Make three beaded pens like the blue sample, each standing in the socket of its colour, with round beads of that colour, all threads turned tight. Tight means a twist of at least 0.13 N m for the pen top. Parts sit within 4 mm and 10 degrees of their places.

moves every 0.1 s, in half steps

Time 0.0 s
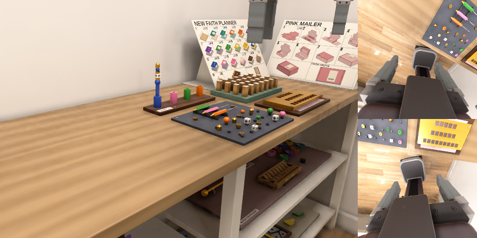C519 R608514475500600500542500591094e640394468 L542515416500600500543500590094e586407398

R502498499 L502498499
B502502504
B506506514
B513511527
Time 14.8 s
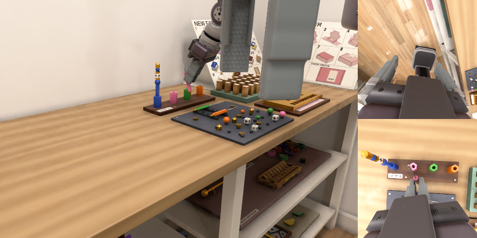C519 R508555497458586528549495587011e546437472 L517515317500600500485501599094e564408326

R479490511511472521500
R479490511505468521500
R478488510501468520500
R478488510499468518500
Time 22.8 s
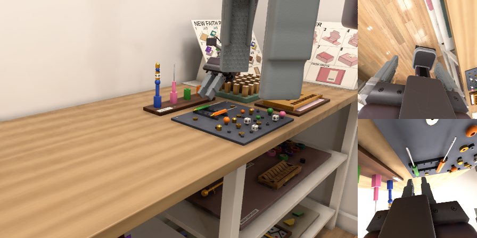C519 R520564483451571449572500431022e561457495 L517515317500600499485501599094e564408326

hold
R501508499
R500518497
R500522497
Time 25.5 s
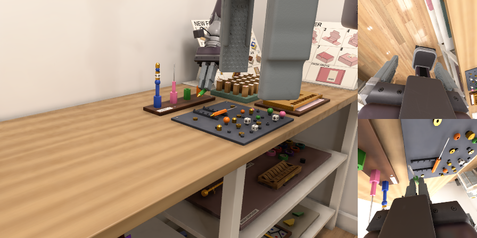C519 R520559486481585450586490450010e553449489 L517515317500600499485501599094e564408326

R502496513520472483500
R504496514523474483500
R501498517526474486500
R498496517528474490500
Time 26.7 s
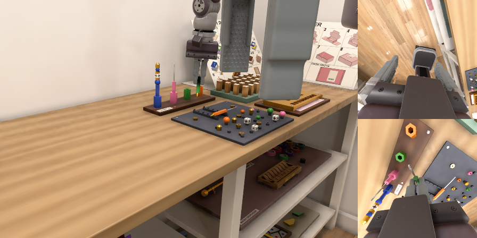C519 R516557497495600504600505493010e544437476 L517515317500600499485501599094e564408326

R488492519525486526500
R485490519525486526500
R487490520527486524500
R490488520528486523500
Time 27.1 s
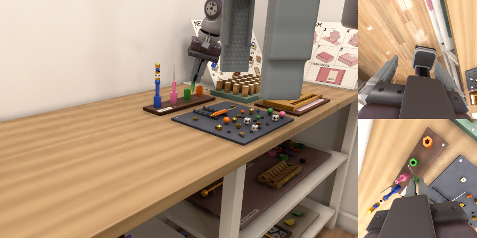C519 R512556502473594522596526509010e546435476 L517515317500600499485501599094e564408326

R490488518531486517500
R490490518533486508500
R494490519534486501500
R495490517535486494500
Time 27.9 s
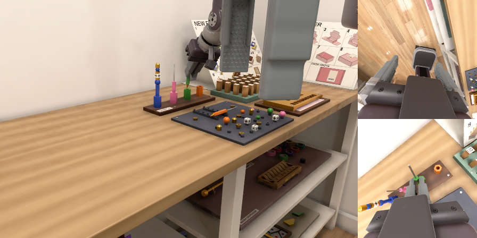C519 R509552510465576554591514538010e541440470 L517515317500600499485501599094e564408326

R499492510521492486500
R499496504514496491500
R500496503
R501496501503500500500
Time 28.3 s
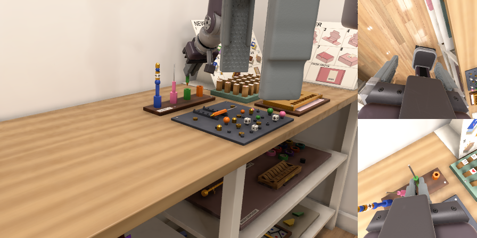C519 R508551512469571563590500544010e539442468 L517515317500600499485501599094e565408326

hold
R503498497
R503500497
R503508497501496499500
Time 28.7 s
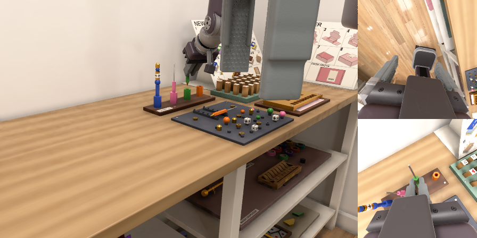C519 R508552512469571563590500544010e539442468 L517515317500600499485501599094e564408326

R503516500503492500500
R503520500501492501500
R503518500
R504516498
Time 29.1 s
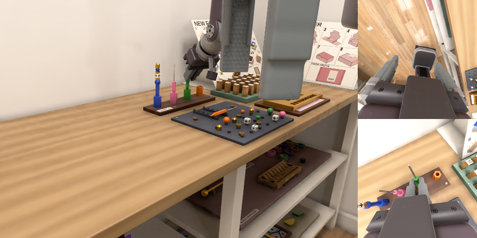C519 R509557513466570563588500548010e539447470 L517515317500600499485501599094e564408326

R503516497
R501518499
R501522499
R501522499
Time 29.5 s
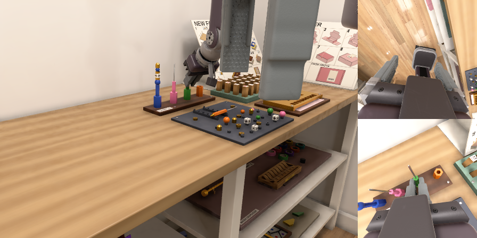C519 R509561513466570563588500548010e538451470 L517515317500600499485501599094e564408326

R501520499
R501510499
hold
hold
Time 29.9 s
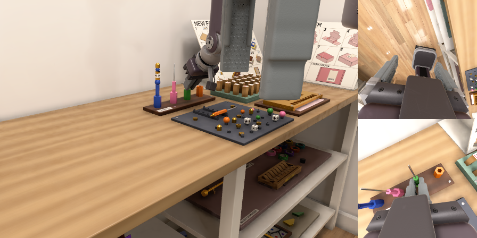C519 R509564513466570563588500548010e538454470 L517515317500600499485501599094e564408326

R503498497500500500511
hold
hold
hold
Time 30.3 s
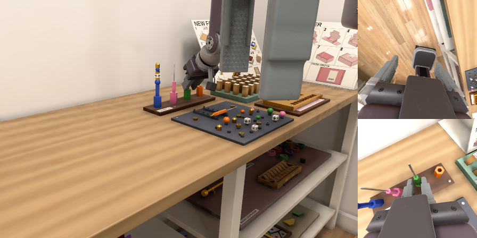C519 R509564512466570563588500548021e538454470 L517515317500600499485501599094e564408326

hold
R503498500
hold
hold
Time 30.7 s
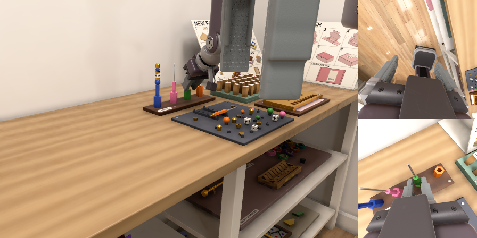C519 R509564512466570563588500548021e538454470 L517515317500600499485501599094e564408326

hold
R510492482
R520486466
R525484455496502502500
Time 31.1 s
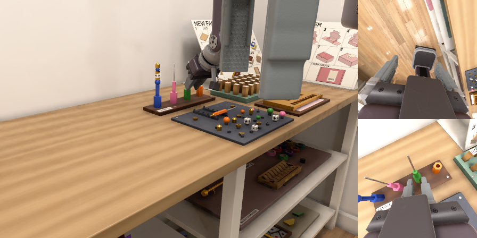C519 R511562508466570562588500548021e537453469 L517515317500600499485501599094e564408326

R526486453489504503500
R522494463478508504500
R516502477469510504500
R515504481465512503500
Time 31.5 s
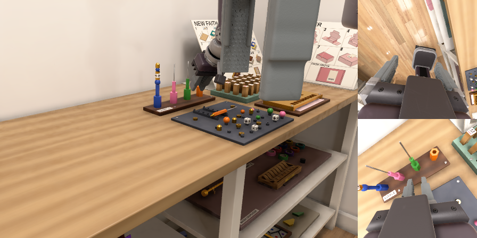C519 R515562501467579551590511541021e538447468 L517515317500600500485500599094e564408326

R515504481463514502500
R514504478465516500500
R514502478464516498500
R516502479466516493500
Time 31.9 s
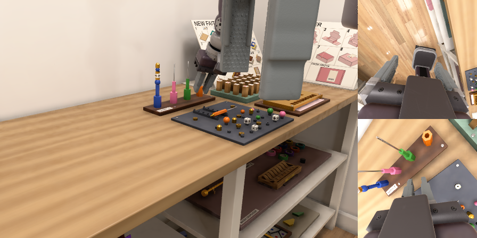C519 R518563496473591532595519526021e542442472 L517515317500600500485501599094e564408326

R516502479466516490500
R517502478467516486500
R516502479469514483500
R515502484477510484500
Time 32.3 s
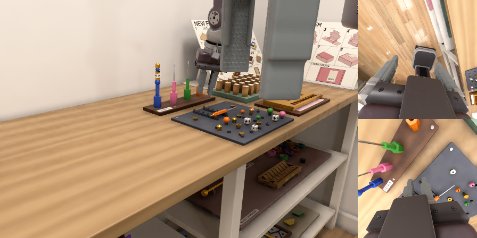C519 R521564492486598512599513512021e544440474 L517515317500600499485501599094e564408326

R512500484482508487500
R512498487487508485500
R515500487486508482500
R518500484485508478500
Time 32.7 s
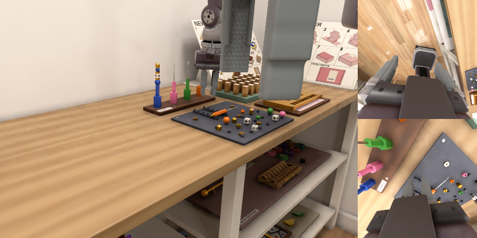C519 R524564489499600501600501504021e543440475 L517515317500600499485501599094e564408326

R519500479480510474500
R522498479479512470500
R520498478479512470500
R520498478479514473500
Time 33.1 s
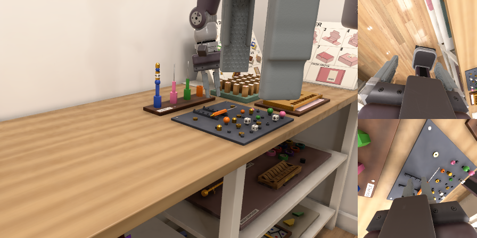C519 R528565485520597485598480497021e541445475 L517515317500600499485501599094e564408326

R520498475478516477500
R516498477475520486500
R513498477473526497500
R509498478475528504500
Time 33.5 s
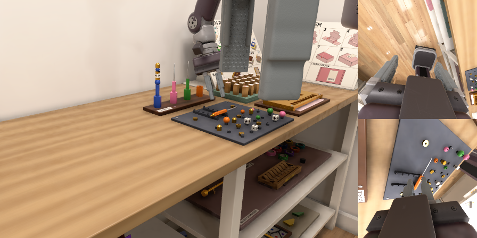C519 R531565480523590464594470486021e543451479 L517515317500600500485501599094e565408326

R507498480478530510500
R505498480479530514500
R505496480481530515500
R503496481482530516500
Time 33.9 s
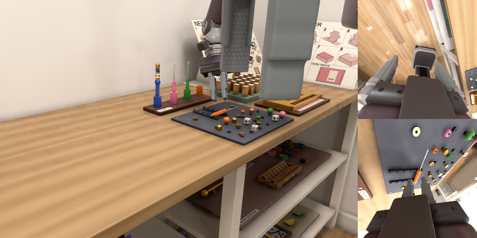C519 R531564476504585447592476469021e548452485 L517515317500600500485501599094e564408326

R503498484485530519500
R503498484487530520500
R502496486490532523500
R502496489493530523500
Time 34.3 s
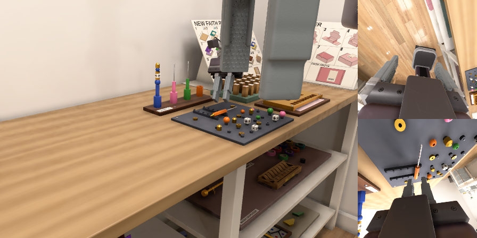C519 R531564473478578442586486450021e556452491 L517515317500600499485501599094e564408326

R502496489495530523500
R502498489495530523500
R504498490498526520500
R504498493499520516500
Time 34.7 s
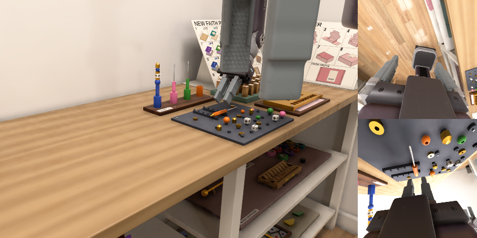C519 R532564471456572447575497434021e563453494 L517515317500600499485501599094e564408326

R501496496502512510500
R500498497500506506500
R501498499
R501498499500500500500
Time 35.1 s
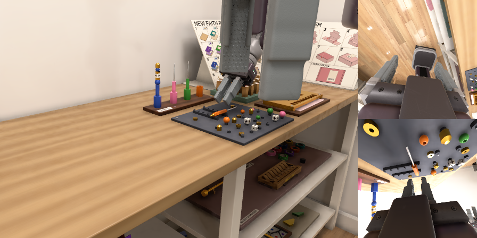C519 R532564471451571449572500431021e565454495 L517515317500600499485501599094e564408326

hold
R503500497
R501510499
R501518499
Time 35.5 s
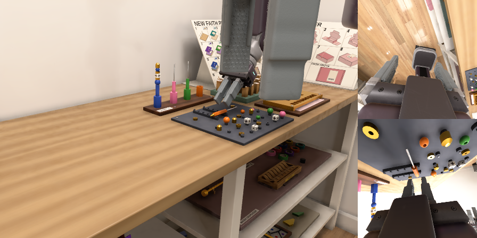C519 R532566471451571449572500431021e564455495 L517515317500600499485501599094e564408326

R501522499
R503520500
R503518500
R501514499
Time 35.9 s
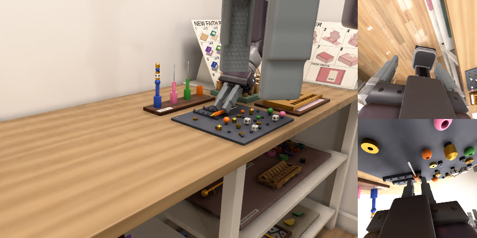C519 R532571471451571449572500431021e564460495 L517515317500600499485501599094e564408326

R503506497
hold
hold
R501498499500500500487
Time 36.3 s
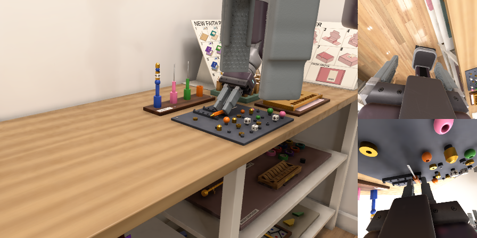C519 R532571471451571449572500431021e564461495 L517515317500600499485501599094e564408326

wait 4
R501498499500500500497
hold
hold
R503480500
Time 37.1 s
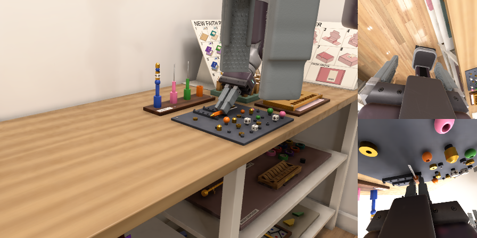C519 R532571471452571449572499431011e564461495 L517515317500600499485501599094e564408326

R503460500
R503442500
R501438501500496500500
R502458507504482496500
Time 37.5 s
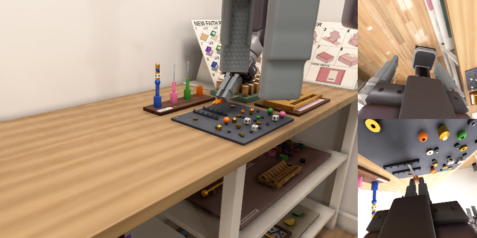C519 R532561471452571449573500432011e565451494 L517515317500600499485501599094e564408326

R503482511508472491500
R504496517511466491500
R505498518511466491500
R505498521511466491500
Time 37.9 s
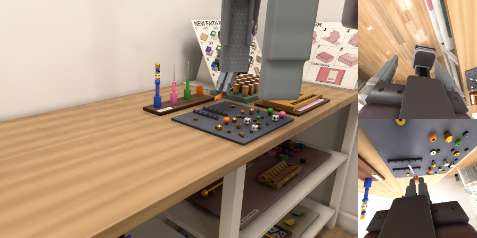C519 R532559474467577445585499448011e561447492 L517515317500600499485501599094e564408326

R504496520514466491500
R504496520515466492500
R505498518515466492500
R505498521515466492500
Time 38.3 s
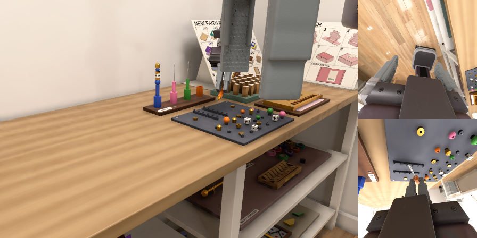C519 R533559480488584448596497474011e556445490 L517515317500600499485501599094e564408326

R502498521517466494500
R503496524518468495500
R502496521517468496500
R501496523518468498500
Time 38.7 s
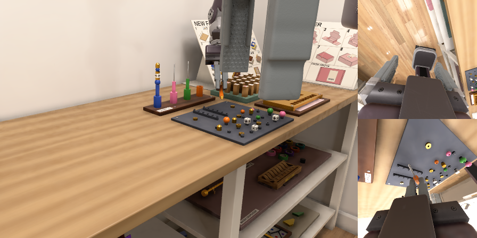C519 R533558484502590456600495495011e552444486 L517515317500600499485501599094e564408326

R501498523520468499500
R501496525521468500500
R500496524521470503500
R498496526522470506500
